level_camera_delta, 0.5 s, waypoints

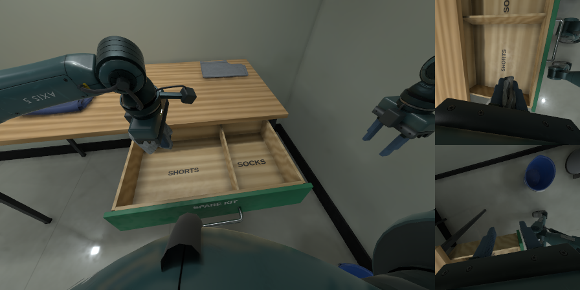R 452 333 328, 0 100 -1, 16 -1 -99, 51. L -135 295 306, 3 97 26, -1 26 -97, 14. Base. Head -9 46. Camera 1239, 0 72 70, 100 0 0

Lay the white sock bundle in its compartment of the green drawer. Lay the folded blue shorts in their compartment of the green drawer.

R500499500 L500499500500501500494 B506457501 E500499
